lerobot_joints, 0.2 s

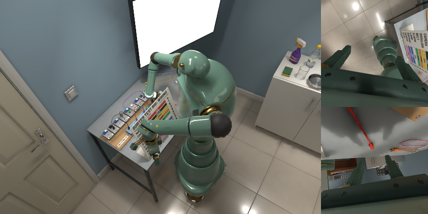R joints 53 63 -113 93 130 -91 59, 110 -373 58, -81 14 -57, -17 -99 0, 51. L joints -9 145 20 113 164 -84 55, 378 288 500, 0 0 -100, 0 -100 0, 110. Torso joints 416. Base. Camera 402 839 1487, -10 -63 -77, -96 27 -10
{"right_j1.pos": 53.4, "right_j2.pos": 63.1, "right_j3.pos": -112.6, "right_j4.pos": 92.5, "right_j5.pos": 130.3, "right_j6.pos": -90.9, "right_j7.pos": 58.8, "right_grip.pos": 46, "left_j1.pos": -9.3, "left_j2.pos": 144.6, "left_j3.pos": 19.8, "left_j4.pos": 113.4, "left_j5.pos": 164.0, "left_j6.pos": -83.6, "left_j7.pos": 54.9, "left_grip.pos": 100, "t1.pos": 416.2, "forward.pos": 0.0, "left.pos": 0.0, "turn_left.pos": 0.0}

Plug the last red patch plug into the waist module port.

{"right_j1.pos": 49.9, "right_j2.pos": 60.9, "right_j3.pos": -112.4, "right_j4.pos": 89.6, "right_j5.pos": 128.4, "right_j6.pos": -87.5, "right_j7.pos": 56.5, "right_grip.pos": 23, "left_j1.pos": -9.3, "left_j2.pos": 144.6, "left_j3.pos": 19.8, "left_j4.pos": 113.4, "left_j5.pos": 164.0, "left_j6.pos": -83.6, "left_j7.pos": 54.9, "left_grip.pos": 100, "t1.pos": 416.2, "forward.pos": 0.0, "left.pos": -0.1, "turn_left.pos": 0.0}
